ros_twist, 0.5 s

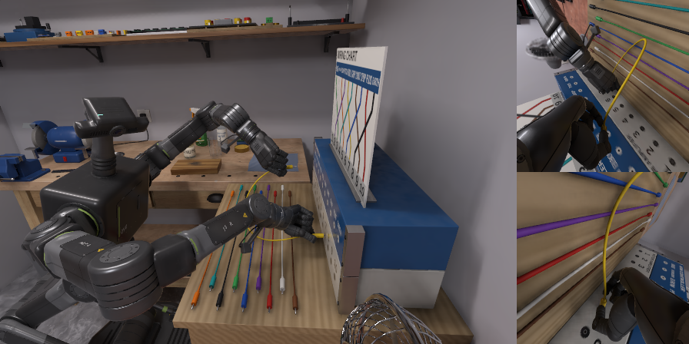R 704 -70 33, 90 -14 -42, 0 95 -31, 10, tips 18 29 107, 18 65 108, 7 43 74, -9 40 66, -21 39 59. L 622 85 176, 77 32 -56, -17 94 30, 1, tips 17 -35 106, 18 -57 108, 6 -45 62, -10 -43 55, -22 -42 50. Base. Camera 612 -694 513, -9 91 -41, 100 8 -4

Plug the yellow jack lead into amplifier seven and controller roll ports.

right_twist: {linear: {x: -0.001, y: 0.001, z: 0.003}, angular: {x: 0.00, y: 0.00, z: 0.00}}
right_gripper: {position: 0.004}
right_thumb: {thumb_x: 0.000, thumb_y: 0.008, thumb_z: 0.000}
right_index: {index_x: 0.000, index_y: -0.009, index_z: 0.000}
right_middle: {middle_x: 0.000, middle_y: 0.000, middle_z: 0.000}
right_ring: {ring_x: 0.000, ring_y: 0.000, ring_z: 0.000}
right_little: {little_x: 0.000, little_y: 0.000, little_z: 0.000}
left_twist: {linear: {x: 0.000, y: 0.000, z: 0.000}, angular: {x: 0.00, y: 0.00, z: 0.00}}
left_gripper: {position: 0.000}
left_thumb: {thumb_x: 0.000, thumb_y: 0.000, thumb_z: 0.000}
left_index: {index_x: 0.000, index_y: 0.000, index_z: 0.000}
left_middle: {middle_x: 0.000, middle_y: 0.000, middle_z: 0.000}
left_ring: {ring_x: 0.000, ring_y: 0.000, ring_z: 0.000}
left_little: {little_x: 0.000, little_y: 0.000, little_z: 0.000}
cmd_vel: {linear: {x: 0.000, y: 0.000}, angular: {z: 0.000}}
